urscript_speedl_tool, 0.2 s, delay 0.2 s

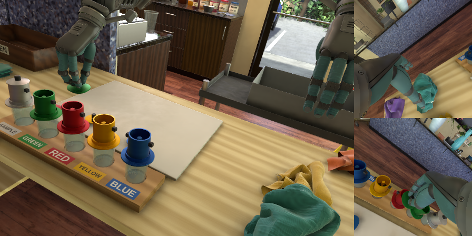R -202 265 596, -1 100 1, -45 1 -89, 6, tips 15 37 124, 24 57 125, 6 59 125, -10 43 56. L 267 148 413, 0 100 0, 45 0 89, 96, tips 15 12 123, 21 -106 124, 4 -106 125, -13 -107 122. Camera 471, 8 49 87, 99 -15 0

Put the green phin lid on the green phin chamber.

speedl(in_tool([-0.160, 0.066, 0.053, -0.01, 0.01, 0.06]), a=5) # right
rq_move(255) # right
set_thumb([0.000, 0.000, 0.000]) # right
set_index([0.000, 0.000, 0.000]) # right
set_middle([0.000, 0.000, 0.000]) # right
set_ring([0.000, 0.000, 0.000]) # right
speedl(in_tool([0.000, 0.000, 0.000, 0.00, 0.00, 0.00]), a=5) # left
rq_move(0) # left
set_thumb([0.000, 0.000, 0.000]) # left
set_index([0.000, 0.000, 0.000]) # left
set_middle([0.000, 0.000, 0.000]) # left
set_ring([0.000, 0.000, 0.000]) # left
